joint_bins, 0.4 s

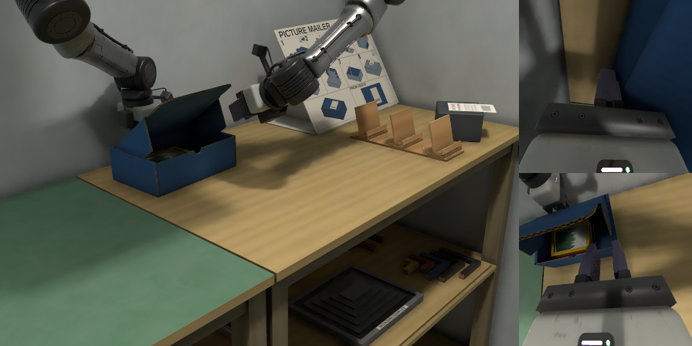R joints 9 48 -95 111 -58 -74 117, 229 -203 145, 87 6 -50, 4 -100 -6, 22. L joints 40 -6 -89 46 47 -62 -22, 427 -68 50, 0 0 -100, -100 -9 0, 0. Torso joints 670. Base. Camera -703 603 488, 68 -63 -37, -68 -73 -2

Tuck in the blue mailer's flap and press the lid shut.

130 128 132 178 173 110 71 39 128 128 128 128 128 128 128 0 128 128 128 128
